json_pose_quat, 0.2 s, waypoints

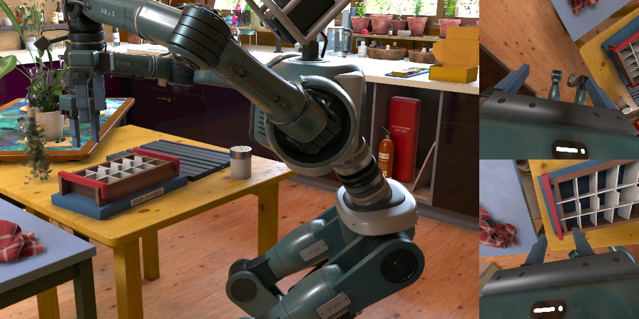R 582 -90 191, 1 1 -100, -58 -82 -1, 50. L 482 195 330, 0 0 -100, 0 -100 0, 110. Base. Camera 184 1298 564, 0 -96 -29, -100 0 0
{"right": {"position": [0.582, -0.090, 0.191], "rotation": [0.005, -0.953, 0.303, -0.003], "gripper": 0.050}, "left": {"position": [0.482, 0.195, 0.330], "rotation": [0.000, 1.000, 0.000, 0.000], "gripper": 0.110}, "base": [0.000, 0.000, 0.000]}

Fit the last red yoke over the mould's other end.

{"right": {"position": [0.574, -0.089, 0.206], "rotation": [-0.001, -0.954, 0.300, 0.001]}, "left": {"position": [0.482, 0.196, 0.330]}}
